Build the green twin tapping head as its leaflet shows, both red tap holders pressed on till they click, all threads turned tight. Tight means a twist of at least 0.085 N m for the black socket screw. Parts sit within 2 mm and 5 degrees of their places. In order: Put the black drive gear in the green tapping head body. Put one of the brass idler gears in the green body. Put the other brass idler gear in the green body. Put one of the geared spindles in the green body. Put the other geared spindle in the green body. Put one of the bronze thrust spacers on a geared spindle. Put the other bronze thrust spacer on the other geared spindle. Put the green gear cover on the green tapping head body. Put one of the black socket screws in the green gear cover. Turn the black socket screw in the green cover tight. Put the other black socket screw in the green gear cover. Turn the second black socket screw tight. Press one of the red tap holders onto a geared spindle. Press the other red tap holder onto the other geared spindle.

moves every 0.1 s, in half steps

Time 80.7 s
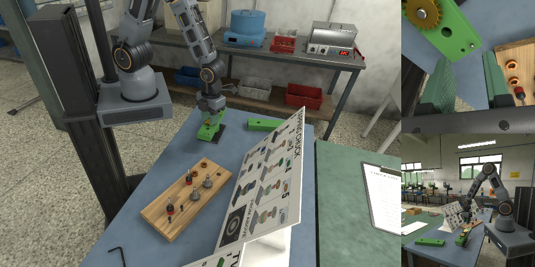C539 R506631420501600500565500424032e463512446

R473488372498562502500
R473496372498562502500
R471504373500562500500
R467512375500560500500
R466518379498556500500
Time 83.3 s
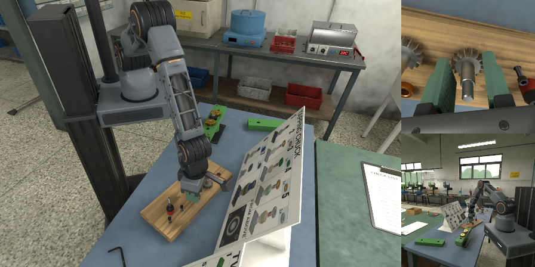C539 R493656358500600500471500404032e467541405

hold
R500500500500500500468
R500500500
hold
hold
hold
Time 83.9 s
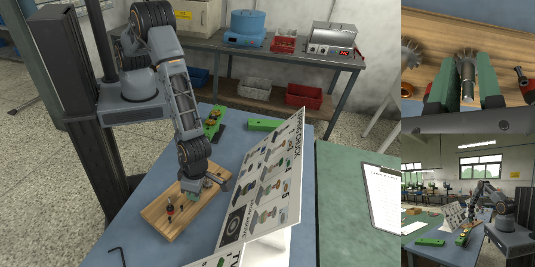C539 R493656358500600500471500404017e467541405

hold
hold
hold
R500498500
R500486500
R500470500
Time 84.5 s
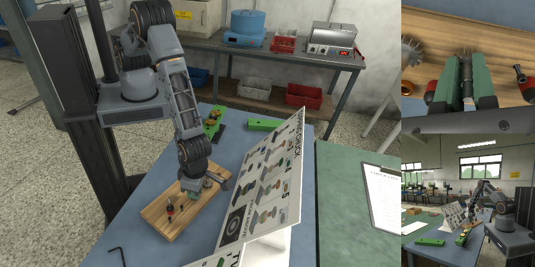C539 R493654358500600500471500404013e467540406

R500452500
R500440500
R500430500
R500426500
R500432500
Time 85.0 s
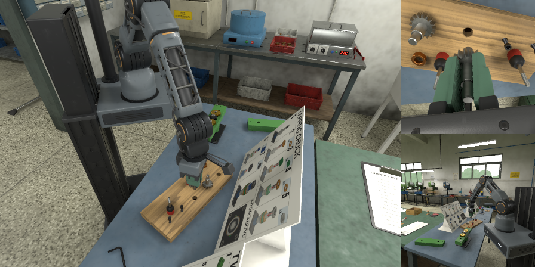C539 R493637358500600500471500404013e463531412

R500446502
R500468500
hold
hold
hold
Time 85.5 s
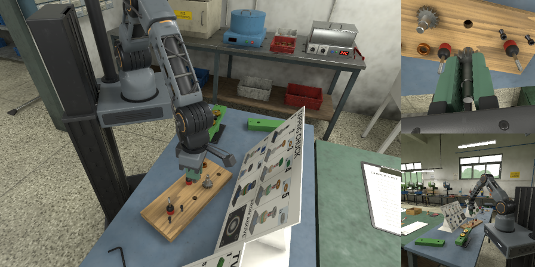C539 R493632358500600500471500404013e462527415

R506480513500498500500
R514462528500492500500
R525464553500476500500
R532478576500460500500
R533488595500450500500
